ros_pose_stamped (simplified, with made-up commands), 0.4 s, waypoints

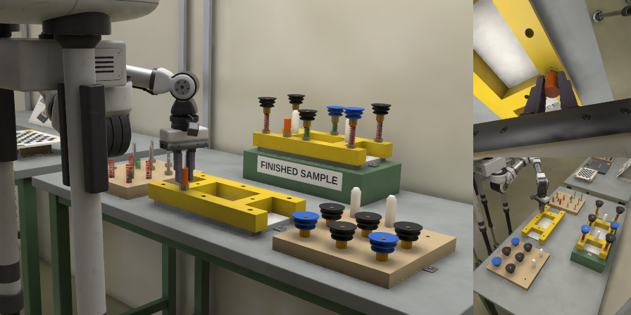R 543 90 57, 1 0 -100, -97 25 -1, 19. Base. Camera -397 -976 407, 71 67 -21, 69 -72 2
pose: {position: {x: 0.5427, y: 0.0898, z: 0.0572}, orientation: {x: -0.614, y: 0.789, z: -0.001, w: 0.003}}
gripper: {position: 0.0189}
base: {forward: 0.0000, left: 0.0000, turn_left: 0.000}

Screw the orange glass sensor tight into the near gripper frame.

pose: {position: {x: 0.5427, y: 0.0899, z: 0.0573}, orientation: {x: -0.217, y: 0.976, z: -0.002, w: 0.002}}
gripper: {position: 0.0000}
base: {forward: 0.0001, left: 0.0000, turn_left: 0.000}
